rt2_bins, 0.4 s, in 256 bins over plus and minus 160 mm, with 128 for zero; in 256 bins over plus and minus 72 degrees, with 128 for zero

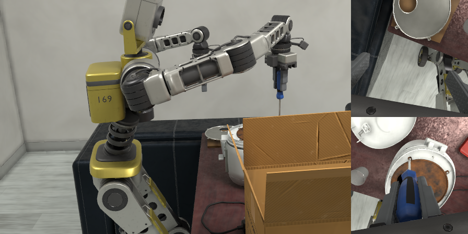R 514 13 322, -1 2 -100, 42 -91 -3, 24. L 287 391 241, 0 0 -100, 0 -100 0, 110. Base. Camera 97 -1621 817, 3 94 -33, 100 -6 -7

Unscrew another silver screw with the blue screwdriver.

0 128 127 130 126 129 61 255 128 128 128 128 128 128 0 128 128 128
